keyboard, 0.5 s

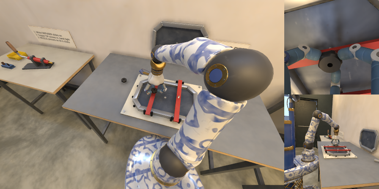R 75 507 447, 0 100 1, 86 0 51, 34, tips 0 -27 133, 22 7 132, -16 19 132. Base. Camera 562, 0 77 64, 100 0 0

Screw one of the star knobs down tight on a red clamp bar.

> d2 w3 e16 x16 index 1 2 2 middle -2 -3 0
